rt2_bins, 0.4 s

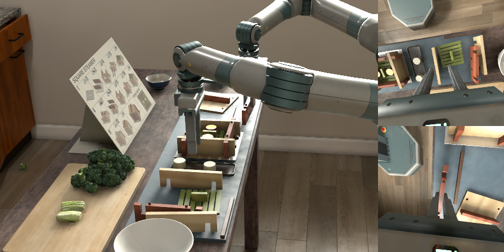R 557 -255 57, 0 0 -100, 100 -8 0, 12. L 643 286 166, 0 0 -100, 0 100 0, 46. Base. Camera 303 1793 976, 20 -88 -44, -98 -20 -5

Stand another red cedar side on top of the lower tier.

0 128 128 135 128 128 128 255 128 128 128 128 128 128 163 128 128 128
